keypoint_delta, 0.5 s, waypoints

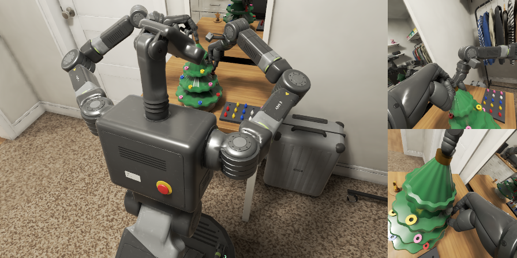R 43 625 1015, -15 98 -9, -43 2 90, 0, tips 17 36 124, 16 56 126, 6 45 63, -10 43 56, -22 42 51. L -29 478 982, 57 81 -14, -78 48 -40, 0, tips 21 -44 80, 16 -54 126, 6 -44 74, -10 -40 66, -22 -39 60. Base. Camera 1596, -5 70 71, 100 7 0

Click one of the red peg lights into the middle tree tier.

R500513500t501514495i503485495m500500501r500500500l500500500 L502507501499501498499501498t499500500i500507498m500500500r500500500l500500500 B500499500
